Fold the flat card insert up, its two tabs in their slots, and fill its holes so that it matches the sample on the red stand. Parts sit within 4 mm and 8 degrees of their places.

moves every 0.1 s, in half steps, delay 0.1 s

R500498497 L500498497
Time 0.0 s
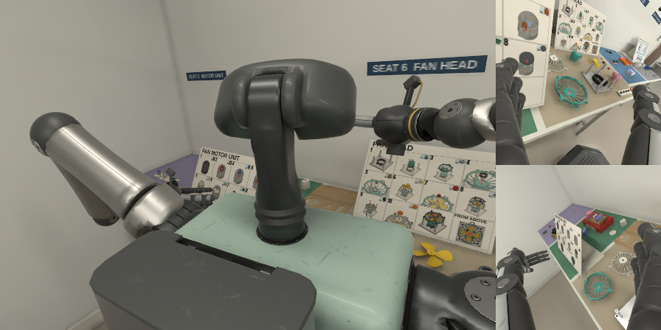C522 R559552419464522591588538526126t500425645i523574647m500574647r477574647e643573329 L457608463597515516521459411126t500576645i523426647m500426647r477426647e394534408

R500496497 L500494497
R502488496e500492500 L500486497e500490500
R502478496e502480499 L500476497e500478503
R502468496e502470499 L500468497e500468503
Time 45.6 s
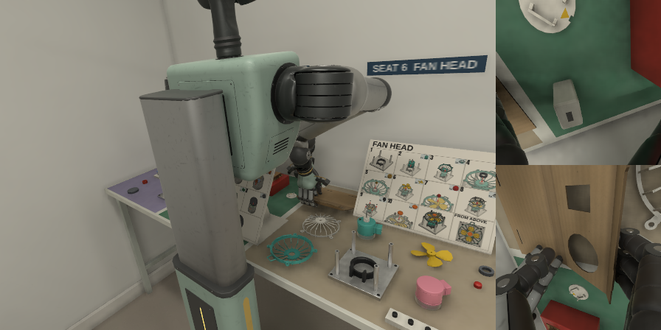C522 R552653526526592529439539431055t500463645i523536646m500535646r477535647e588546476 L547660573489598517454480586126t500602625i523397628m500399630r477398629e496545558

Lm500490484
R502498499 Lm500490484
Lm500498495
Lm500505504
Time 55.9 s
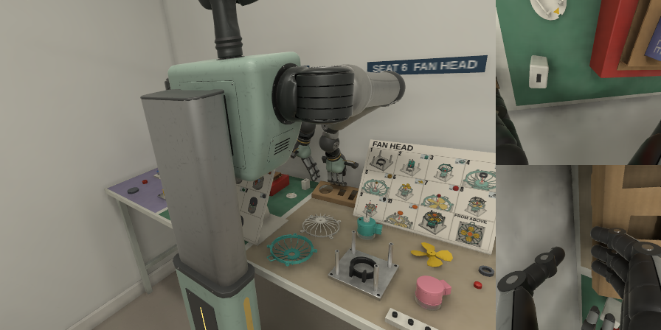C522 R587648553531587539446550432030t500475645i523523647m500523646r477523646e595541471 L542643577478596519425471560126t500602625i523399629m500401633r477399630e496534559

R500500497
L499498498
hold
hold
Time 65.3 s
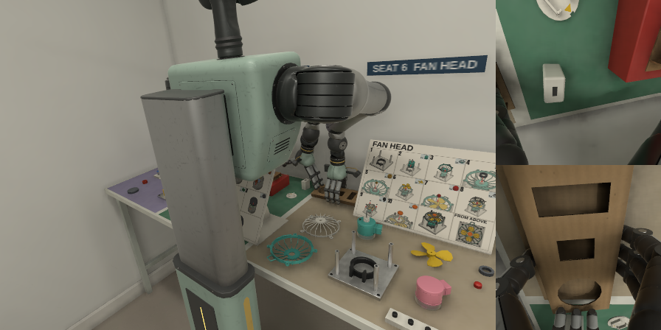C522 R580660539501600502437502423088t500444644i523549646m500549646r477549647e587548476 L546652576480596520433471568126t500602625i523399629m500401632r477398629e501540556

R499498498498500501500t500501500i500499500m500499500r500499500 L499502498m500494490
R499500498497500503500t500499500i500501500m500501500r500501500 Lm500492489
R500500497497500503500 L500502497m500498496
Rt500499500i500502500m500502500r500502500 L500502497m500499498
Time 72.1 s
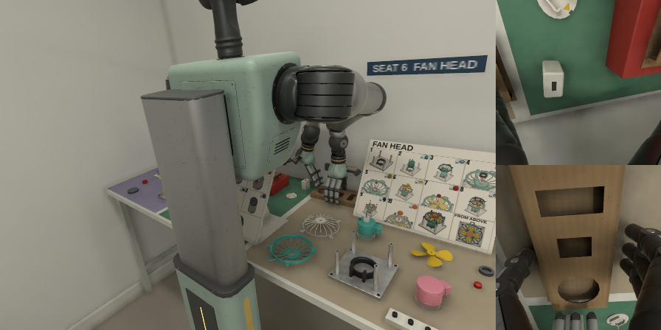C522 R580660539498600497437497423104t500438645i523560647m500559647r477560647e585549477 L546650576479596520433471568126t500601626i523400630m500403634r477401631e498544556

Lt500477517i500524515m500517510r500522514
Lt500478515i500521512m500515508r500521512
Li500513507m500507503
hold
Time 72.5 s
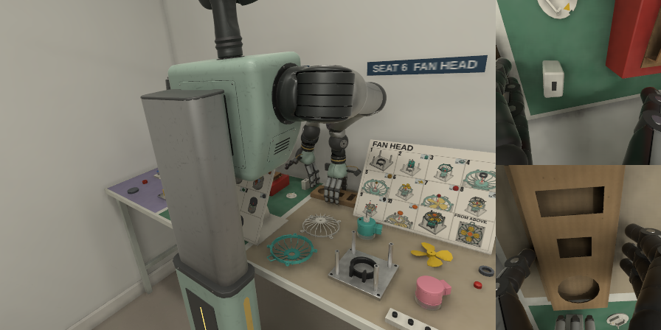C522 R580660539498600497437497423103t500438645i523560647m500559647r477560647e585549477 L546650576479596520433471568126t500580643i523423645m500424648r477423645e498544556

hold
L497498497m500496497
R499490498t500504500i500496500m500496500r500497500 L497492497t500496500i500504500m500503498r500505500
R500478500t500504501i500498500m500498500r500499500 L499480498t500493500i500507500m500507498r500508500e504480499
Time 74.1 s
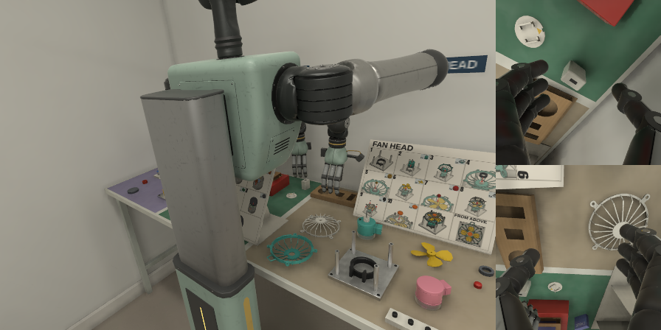C522 R571629501494600500450497414094t500444645i523554647m500555647r477555647e614528447 L548642575507600495535502594072t500547645i523459647m500458647r477459647e479531568

R551492410500486503500e542488405 L499496498491560481500t500488499i500509499m500509499r500508499
R553492411500488503500e533484404 L500496497490556482500t500500499i500501500m500501500r500501500
R554492410501488504500 L499498498492546485500t500497500
R554492410501488504500 L502498499496528490500
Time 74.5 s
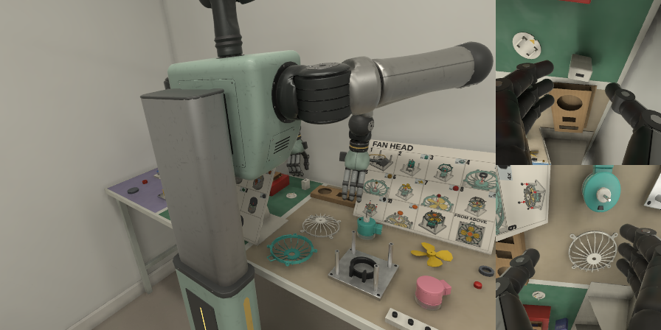C522 R582627482491600500459497409094t500444645i523554647m500555647r477555647e622525423 L548641575515598484571501571064t500543645i523462647m500461647r477462646e475529569

R553494409500488503500 L499500496496516495500i500498500
R553492409501486502500
R550492408501486502500
R546496407500488503500
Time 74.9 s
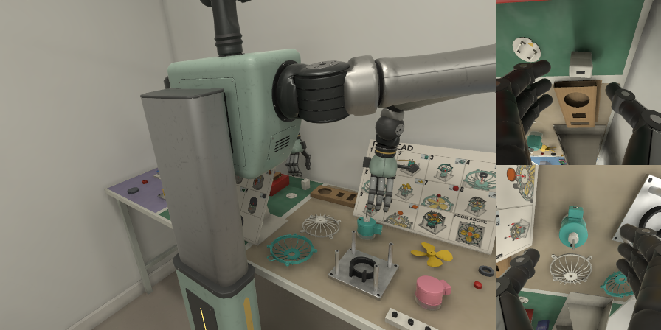C522 R594626461489599501468497405094t500443645i523554647m500555647r477555647e623525397 L548642574516597481575500566064t500542645i523460647m500460647r477461646e475529569

R539500405501488504500 L497498500
R534504402503488503500
R525510401501490502500
R517516398501490502500
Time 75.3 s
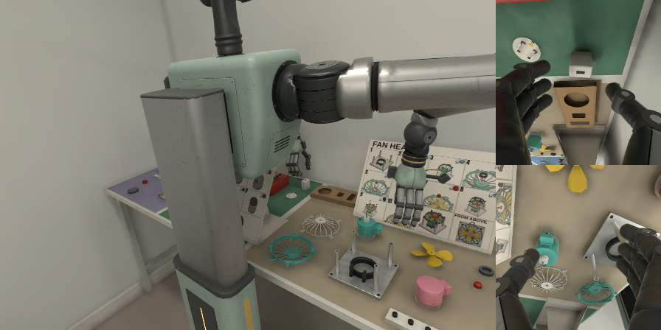C522 R601627440486599501477498403094t500443645i523554647m500555647r477555647e616528371 L548642574516597481575500566064t500542645i523460647m500460647r477461646e475529569

R508520400501490502500
R501522398500490503500e442526410
R495526400501490502500
R491528402501490502500
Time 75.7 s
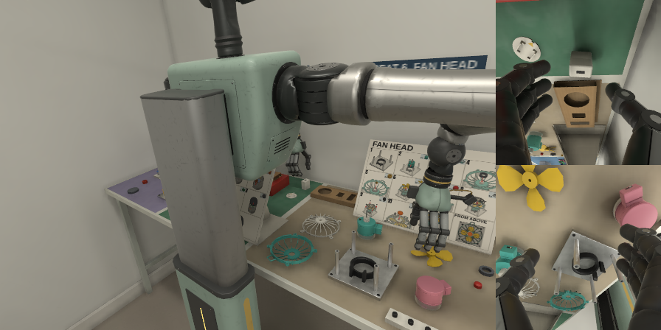C522 R602633418484599502484499401094t500443645i523554647m500555647r477555647e602533350 L548642574516597481575500566064t500542645i523460647m500460647r477461646e475530569

R489526406501492502500
R490526413501492502500
R492520430500494500500
R493514453500496500500
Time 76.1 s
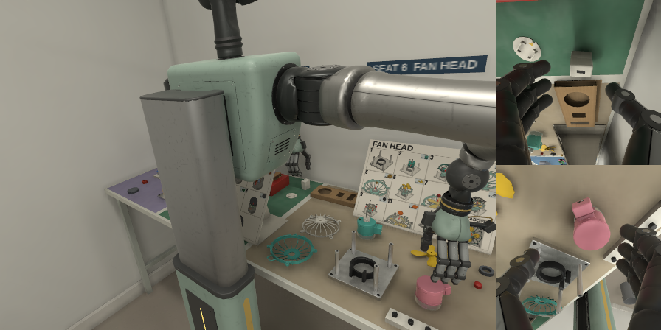C522 R600639399483598502490500400094t500443645i523554647m500555647r477555647e588533338 L548641574516597481575500566064t500542645i523460647m500460647r477461646e475530569

R495506476
hold
hold
R497498500
hold
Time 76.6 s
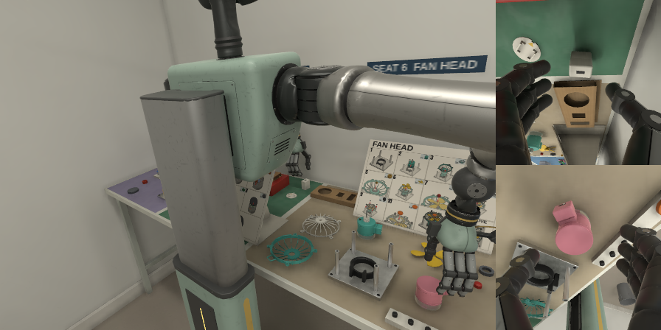C522 R600640396483598502491501400094t500443645i523554647m500555647r477555647e586533336 L548642574516597481575500566064t500542645i523460647m500460647r477461646e475530569

hold
hold
R497498503 L496498501
hold
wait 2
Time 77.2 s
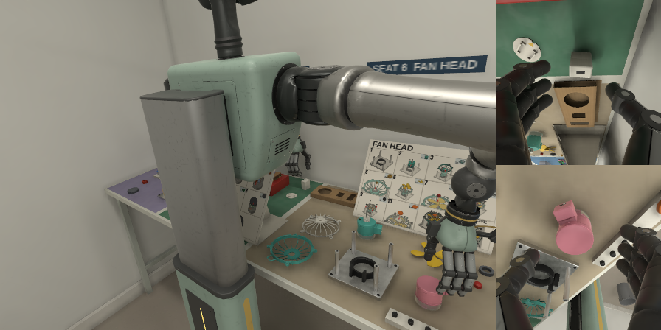C522 R600640396483598502491500400094t500443645i523554647m500555647r477555647e586533336 L548642574516597481575500566064t500542645i523460647m500460647r477461646e475530569

R494510502t500506500i500497500m500497500r500496500 L500510497t500496500i500504500m500504500r500503500
R490524504t500507500i500494500m500494500r500493500 L503524497t500495500i500505500m500505500r500505500
R488540505t500506500i500490500m500491500r500490500 L506540495t500495500i500505500m500505500
R488548505t500504500i500495500m500496500r500495500 L509548492t500495500i500505500m500505500r500505500
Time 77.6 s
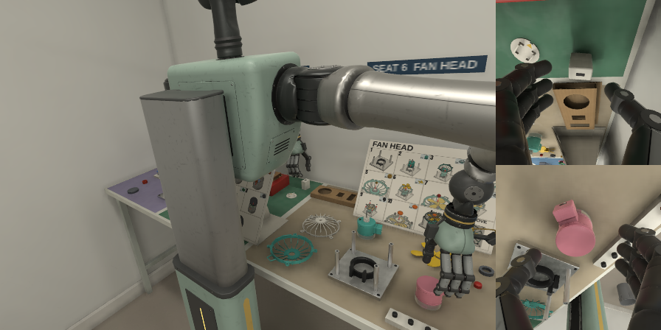C522 R599643397482598502491500400085t500448645i523551647m500551647r477551646e589533338 L549645574516597481575501566058t500539645i523464647m500463647r477464647e478533569

R490542504t500506500i500495500m500496500r500495500 L508542493i500502500m500502500r500502500
R491528502t500501500i500497500m500496500r500497500 L503530495t500486498i500507499m500507499r500507499
R493512501t500501500 L499514496502500499500t500498500i500501500m500501500r500501500
R496502498t500502500
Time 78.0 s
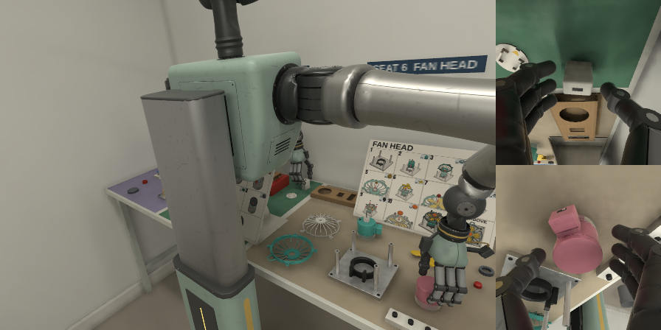C522 R597652398482598502491500400076t500451645i523545647m500546647r477545646e593533341 L551654573515597481575501566045t500531644i523469646m500469646r477469646e480538567

Rt500501500i500499500r500498500
R497498500500502500500t500510500i500494500m500495500r500494500
Rt500502500i500499500m500499500r500499500
Rt500506500i500497500m500497500r500498500
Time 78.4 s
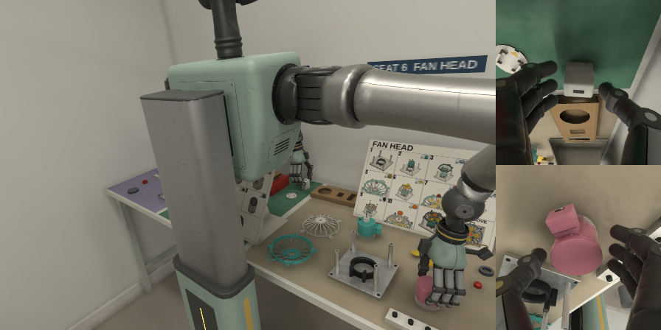C522 R597652397482598502490500400069t500455645i523542647m500542647r477541646e593533341 L551654573516597482575500566048t500534645i523468647m500468647r477468647e480538567

Rt500501500r500498500 Lt500498500i500502500m500502500r500502500
Rt500504500i500495500m500495500r500495500 Lt500495500i500506500m500506500r500505500
Rt500505500i500495500m500495500r500495500 Li500505500r500508500
Ri500495500m500495500r500495500 Lt500495500i500505500m500505500r500505500
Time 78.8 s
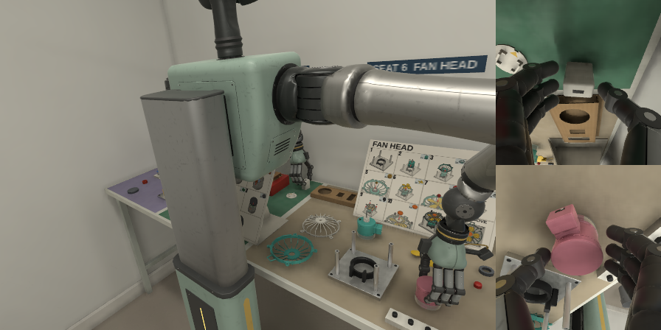C522 R597652397482598502490500400062t500459645i523538647m500538647r477538647e593533341 L551654572516597482575500566042t500531645i523472647m500472647r477472647e480538567

Rt500505500i500495500m500495500r500495500 Lt500495500i500505500m500506500r500505500
Rt500505500m500496500 Lt500495500i500505500r500504500
Rr500498500 Lt500498500i500501500m500501500r500501500
Rt500510498i500496499m500495499r500496499 Lt500494498i500502499m500503499r500502499
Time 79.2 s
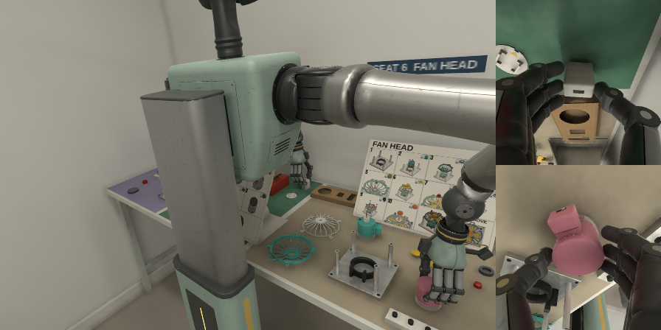C522 R597652397482598502490500400056t500463645i523534647m500536647r477533647e593533341 L551654573516597482575500566034t500527645i523476647m500475647r477477646e480538567

Rt500515497i500494499m500492499r500494499 Lt500489497i500505499m500506498r500505499
Rm500491498 Lt500485495i500507498m500509497r500507498
R497496500i500494499m500487498r500494499 L497496500t500488496
R497486500t500508499i500497500m500490499r500496500 L497488500t500488497i500505499m500514497r500505499
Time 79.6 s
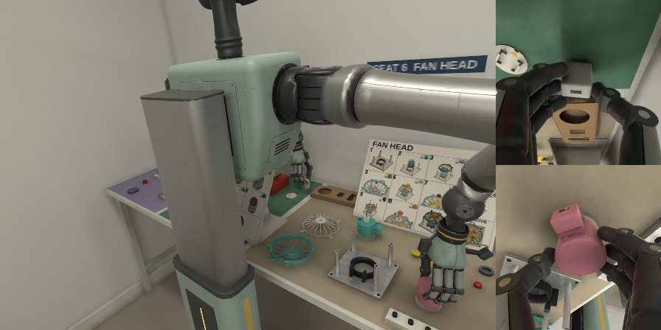C522 R597652397482598502490500400053t500466644i523530646m500537647r477530646e593533341 L551654573516597482575500566031t500522644i523482645m500473647r477482645e480538567

R498472501t500506499i500499500m500492499r500498500 L500474497t500491498r500502500
R500454516499506498500t500504499i500501500m500493499r500499500 L509460486500498497500t500493498i500501500m500514497
R505442536499514498500t500503500r500500501 L523452472499496496500t500496499i500499501m500511498r500499501
R509444562499524498500t500502500i500501500m500494499 L540464452498494491500t500498500i500497501m500510498r500498501
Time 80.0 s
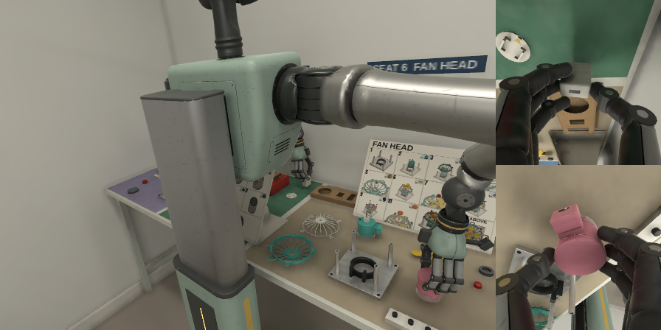C522 R598643401483599503485500401054t500465645i523530646m500537647r477530646e591533340 L553646569518597482574499567031t500522644i523484645m500473648r477484645e479534568

R513452582497532497500t500502500r500501500 L559478437498490489500t500499500i500496501m500509498r500497501
R516454592497536497500t500502500 L564486431498490489500t500499500m500508498r500497501e526506490
R514456592497538497500m500495500 L564486431498490489500t500499500i500497501r500497501e530508489
R505458594497542497500 L565484425497490487500t500499500m500506499e529512488
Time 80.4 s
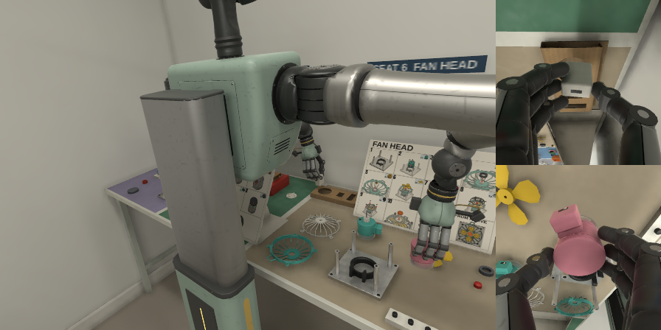C522 R602633421487599505459499409055t500464645i523530646m500536647r477531646e602532351 L568642555527595482569494572032t500524645i523480646m500474647r477481646e483535566

R495462592499544498500t500504499m500493499r500499500 L557488429498490489500t500499500e528518486
R486466597500548497500t500505499 L550500438498492486500i500499500m500505499r500498500e521522487
R478472596500552497500 L536516456498494486500t500499499i500499500
R468476597500554497500m500494499 L517524477498496489500m500504499
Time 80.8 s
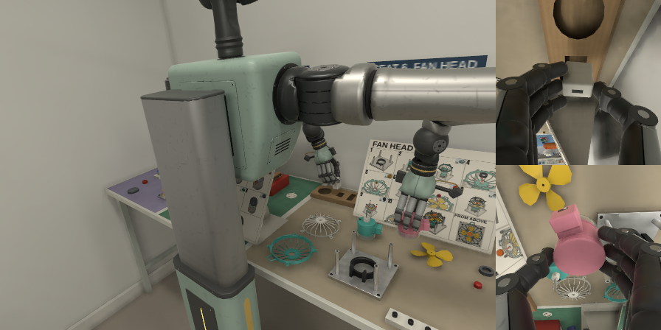C522 R600626441491599508430499429054t500464645i523530646m500536647r477530646e614530368 L579643541537591483563489577033t500525645i523479646m500475647r477479646e487539564

R460482594500556497500t500504500 L502524493499498493500
R459484587502554499500t500503500m500495500 L494514500t500496499i500501500m500506499r500501500
R464486574502548499500e526490594 L494502500500500497500t500492498i500502499m500508498r500503499
R474490552502534499500 L496498498t500490497i500504499m500509498r500504499
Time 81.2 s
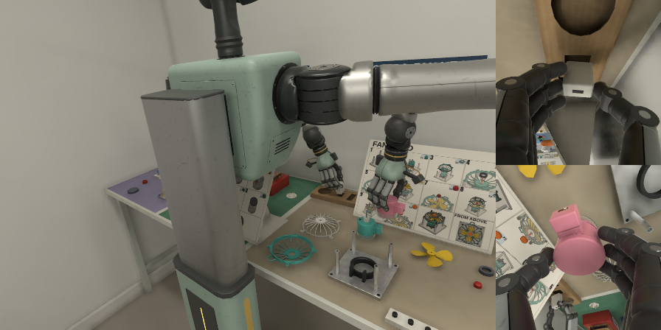C522 R593623461496599510408500461055t500464645i523530646m500536647r477530646e621529389 L580646541540590482562487577032t500525645i523479646m500475647r477479646e486542564

R482494531500520500500m500495499r500501500
R491496514500510500500 Lt500492498i500502500m500508498
Lt500495499i500499500m500507498
Lt500497499r500499500
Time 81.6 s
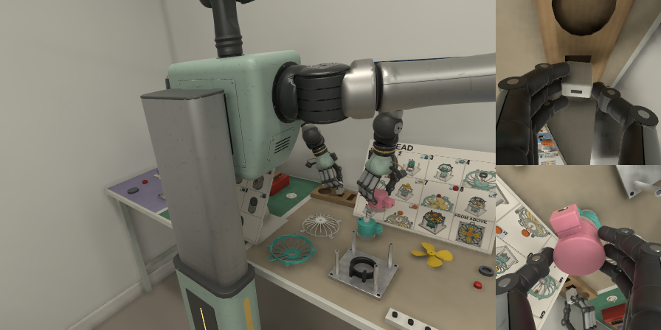C522 R591622465498599510405501470055t500464645i523530646m500536647r477531646e623528395 L580646540540590483562487577032t500523645i523482646m500474648r477482646e486542564

Rm500494499 Li500498500m500507498
Rt500504499r500499500 Lt500499500i500498501m500506499r500497501
L497500503493504501500t500498500r500498501
L498502504489508502500t500495499i500501500m500508498r500500501
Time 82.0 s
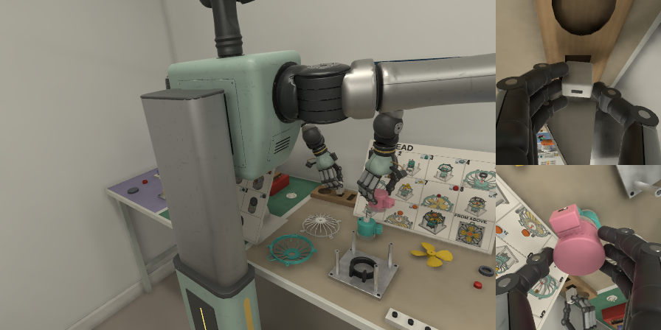C522 R591622465497599510405501470054t500464645i523530646m500536647r477531646e623528395 L580647541540590480563489577033t500525645i523480646m500475647r477480646e486543564

L498506504492506499500i500501500r500501500
L498508501497502500500t500495499m500507498
L494504500t500496500m500506499
Rm500495500 L493502498t500497500i500499500r500499500
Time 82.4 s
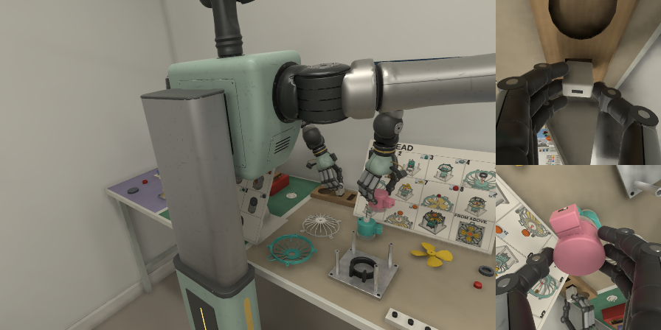C522 R591622465497599510405501470054t500464645i523530646m500536647r477530646e623528395 L580648541539589476565492575032t500525645i523481646m500475647r477481646e487544563

L493502498500500503500t500498500m500505499
L496502498500500506500t500498499
R497498500m500494499 L502504499502502514500i500499500r500499500
L507506499504502523500m500504499
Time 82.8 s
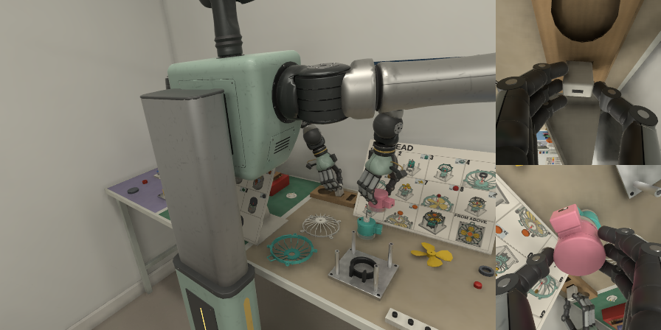C522 R591622465498599510405501470055t500464645i523530646m500536647r477530646e623528395 L579649541533591476566496575033t500525645i523480646m500475648r477480646e490544561

Rt500503500m500495499 L511508498504502526500t500498499i500499500
L511510498504500526500
Rr500501500 L506508498502500517500t500497499m500506498
Rm500494499 L500506497t500495499i500501500r500501500
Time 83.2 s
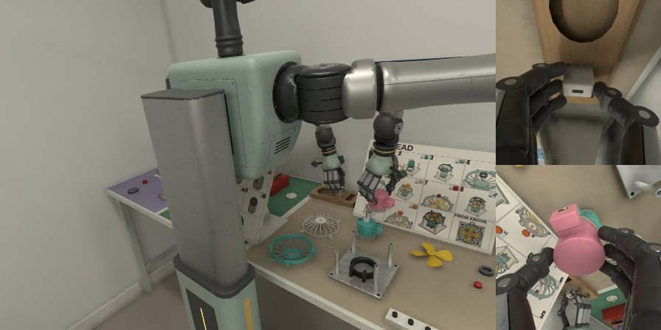C522 R591623465497599510405501470055t500464645i523530646m500536647r477530646e623528395 L582652540517596478567505574033t500526645i523479646m500475647r477479646e504543552

L496506498t500494498i500502499m500507498r500502499
Rt500504499r500499500 L496504501t500493498
Rt500505499m500494499
Li500501500
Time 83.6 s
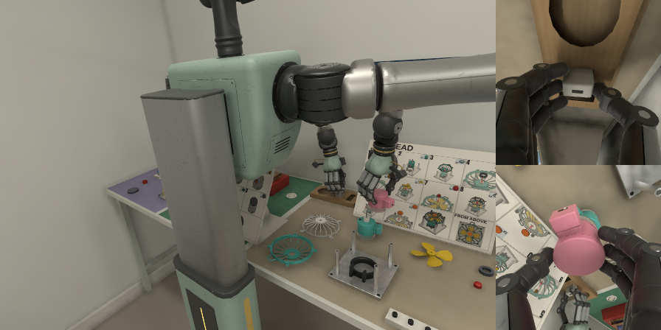C522 R591622465498599510405501470054t500464645i523530646m500536647r477530646e623528395 L582653541517596478567506574032t500525645i523480646m500475647r477481646e504544552

Lt500493498i500501500m500508498r500501500
Rt500504500 Lm500509498
Rt500503500m500495500 Lt500495499m500507499
Rr500501500 L497498500t500498500m500502500
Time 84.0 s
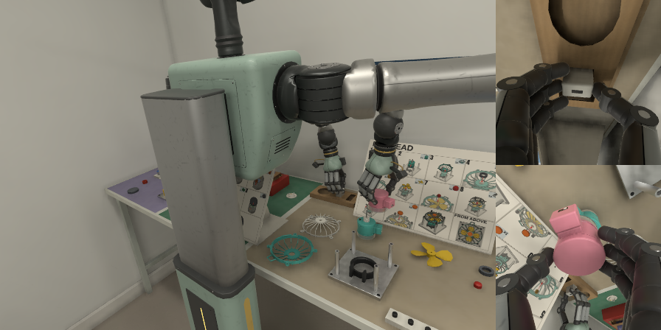C522 R591622465497599510405501470055t500464645i523530646m500536647r477530646e623528395 L582653540517596478567506574032t500524645i523481646m500475647r477482646e504544552

L497500500t500501500i500499500m500500499r500499500
Rm500495499 Lm500500499r500498500
L497494500t500502500i500498500m500499500
L496482501i500498500m500499500r500498500
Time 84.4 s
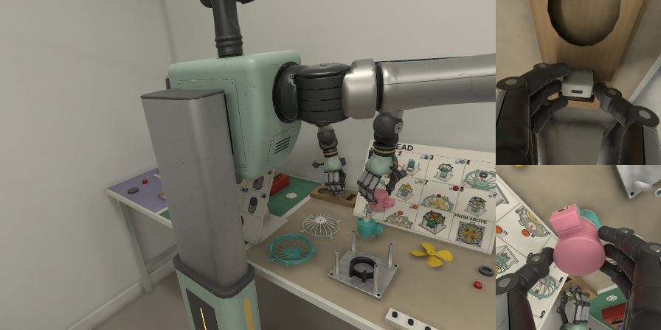C522 R591622465497599510405501470055t500464645i523530646m500536647r477531646e623528395 L582653540517596478567505574035t500526645i523480646m500473647r477480646e504544552

R496498501500502500500 L491468502t500504500i500496500m500497500r500496500
R491498511500506500500t500504499m500494499 L477450507500496500500t500507500i500491501m500494500r500491501
R484498524503512500500r500499500 L458434510501494502500t500510500i500488501m500492500r500488501
R471498549503524500500 L434434515503492503500t500511500i500486501m500490500r500486501
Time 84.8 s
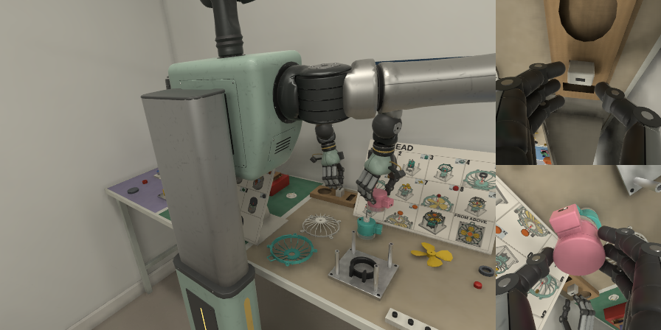C522 R590623466498599511404500473055t500464645i523530646m500536647r477531646e623529396 L579645541517596479565505576043t500530645i523475646m500470647r477475646e501540555

R461498571504536502500 L414442517501488504500t500512500i500486500m500490499r500486500
R455498585507542502500e499500602 L399462522501484504500t500512500i500487500m500489499r500487500e415468545
R451498590507544502500 L395478523501484504500t500513500i500487500m500489500r500487500e414476541
R451498593507546502500 L392488523502482506500
